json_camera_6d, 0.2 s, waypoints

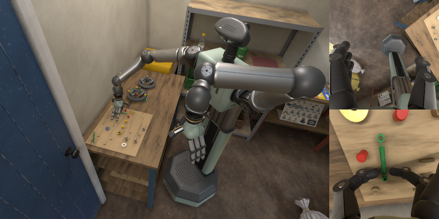R -372 25 1539, -9 74 66, -25 63 -74, 18, tips 0 -19 129, 23 102 129, 0 17 130, -23 99 133. L 84 134 717, -8 71 70, -51 -63 59, 126, tips 0 76 145, 23 -74 147, 0 -74 147, -23 -74 147. Base. Camera 1135, 8 -71 -70
{"right": {"position": [-0.372, 0.025, 1.539], "rotation": [0.964, 0.230, -0.132, -0.251, 0.627, -0.738], "gripper": 0.018, "thumb": [0.000, -0.019, 0.129], "index": [0.023, 0.102, 0.129], "middle": [0.000, 0.017, 0.130], "ring": [-0.023, 0.099, 0.133]}, "left": {"position": [0.084, 0.134, 0.717], "rotation": [-0.856, 0.312, -0.412, -0.511, -0.629, 0.586], "gripper": 0.126, "thumb": [0.000, 0.076, 0.145], "index": [0.023, -0.074, 0.147], "middle": [0.000, -0.074, 0.147], "ring": [-0.023, -0.074, 0.147]}, "base": [0.000, 0.000, 0.000]}

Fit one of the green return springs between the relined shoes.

{"right": {"position": [-0.373, 0.030, 1.543], "rotation": [0.964, 0.231, -0.131, -0.250, 0.626, -0.738], "gripper": 0.017, "thumb": [0.000, -0.019, 0.128], "index": [0.023, 0.102, 0.129], "middle": [0.000, 0.017, 0.130], "ring": [-0.023, 0.103, 0.129]}, "left": {"position": [0.084, 0.134, 0.717], "rotation": [-0.856, 0.311, -0.413, -0.511, -0.629, 0.585], "gripper": 0.126, "thumb": [0.000, 0.076, 0.145], "index": [0.023, -0.074, 0.147], "middle": [0.000, -0.074, 0.147], "ring": [-0.023, -0.074, 0.147]}, "base": [0.000, 0.000, 0.000]}
